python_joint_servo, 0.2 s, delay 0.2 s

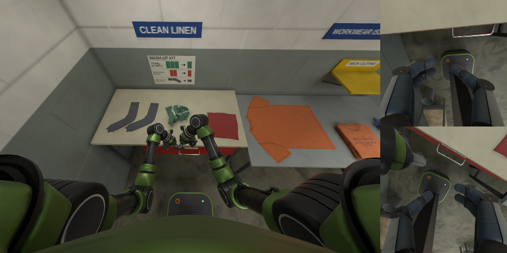R joints -25 8 106 43 -111 102, 422 20 1082, 0 0 -100, 51 -86 0, 41, tips 0 -30 146, 12 29 146, -12 29 146. L joints -3 1 95 38 -100 88, 459 140 968, 0 3 -100, -19 -98 -3, 29, tips 0 24 145, 12 -23 146, -12 -23 146. Torso joints 829. Base. Camera 103 1 1821, 53 0 -85, 1 -100 0
right.servo_j([-0.444, 0.134, 1.847, 0.757, -1.934, 1.780])
right.gripper.move(0.041)
right.move_thumb(0.000, -0.030, 0.146)
right.move_index(0.012, 0.029, 0.146)
right.move_middle(-0.012, 0.029, 0.146)
left.servo_j([-0.049, 0.022, 1.651, 0.668, -1.740, 1.527])
left.gripper.move(0.029)
left.move_thumb(0.000, 0.024, 0.145)
left.move_index(0.012, -0.023, 0.146)
left.move_middle(-0.012, -0.023, 0.146)
torso.move(0.829)
base.move(0.000, 0.000, 0.000)

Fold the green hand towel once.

right.servo_j([-0.443, 0.133, 1.847, 0.758, -1.935, 1.778])
right.gripper.move(0.042)
right.move_thumb(0.000, -0.030, 0.145)
right.move_middle(-0.012, 0.028, 0.146)
left.servo_j([-0.028, 0.114, 1.658, 0.673, -1.624, 1.825])
left.gripper.move(0.030)
left.move_index(0.012, -0.023, 0.147)
left.move_middle(-0.012, -0.023, 0.147)
